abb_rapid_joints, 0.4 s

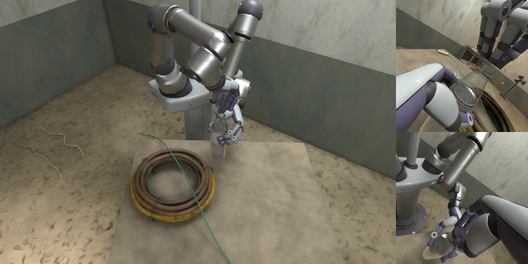R joints -3 30 64 17 94 -99, 473 -238 249, -1 0 -100, -24 97 1, 25, tips 17 31 136, 24 73 138, 6 73 138, -13 68 134. L joints -43 56 116 -2 -52 63, 479 -252 129, 1 -94 -33, -100 -1 -1, 43, tips 17 -18 136, 25 -76 138, 5 -79 138, -15 -82 133. Camera 1031 -720 842, -59 41 -70, 57 82 0
T_ROB_R: MoveAbsJ [-2.8,29.8,64.1,16.7,94.3,-99.2], vmax, fine, tool0;
T_ROB_R: g_MoveTo 25.4;
T_ROB_R: Set_thumb [16.5,31.1,136.5];
T_ROB_R: Set_index [24.4,73.2,138.0];
T_ROB_R: Set_middle [5.5,72.9,138.0];
T_ROB_R: Set_ring [-13.3,67.6,134.0];
T_ROB_L: MoveAbsJ [-43.5,56.1,115.7,-2.1,-51.8,63.5], vmax, fine, tool0;
T_ROB_L: g_MoveTo 43.0;
T_ROB_L: Set_thumb [17.2,-17.8,136.4];
T_ROB_L: Set_index [24.7,-76.0,137.5];
T_ROB_L: Set_middle [5.5,-78.6,137.8];
T_ROB_L: Set_ring [-14.6,-82.3,133.2];

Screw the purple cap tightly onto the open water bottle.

T_ROB_R: MoveAbsJ [-2.8,29.8,64.3,16.7,94.0,-99.3], vmax, fine, tool0;
T_ROB_R: g_MoveTo 10.4;
T_ROB_R: Set_thumb [17.4,41.5,134.0];
T_ROB_R: Set_index [23.5,66.4,136.0];
T_ROB_R: Set_middle [5.5,68.7,135.8];
T_ROB_R: Set_ring [-13.3,67.5,134.0];
T_ROB_L: MoveAbsJ [-43.3,56.2,115.8,-2.2,-51.8,63.5], vmax, fine, tool0;
T_ROB_L: g_MoveTo 28.1;
T_ROB_L: Set_thumb [18.8,-49.8,128.5];
T_ROB_L: Set_index [22.8,-55.8,131.4];
T_ROB_L: Set_middle [5.5,-67.3,134.3];
T_ROB_L: Set_ring [-14.7,-78.5,132.6];
